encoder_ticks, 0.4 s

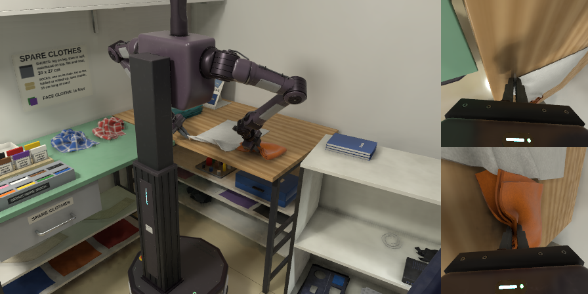R joints 67 41 -127 106 -2 -58 29, 456 -146 831, 64 0 -76, 76 0 64, 9. L joints 54 78 -124 113 14 -8 -1, 334 250 826, 48 -42 -77, 85 0 53, 4. Torso joints 837. Base. Camera -1002 -1077 1661, 70 57 -43, 64 -77 2
2814,2514,609,3249,2025,1389,2374,9,2658,2932,635,3329,2204,1954,2039,4,837,0,0,2048

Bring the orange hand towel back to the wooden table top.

2814,2514,608,3248,2025,1390,2374,5,2654,2933,636,3340,2210,1924,2046,2,837,0,0,2048
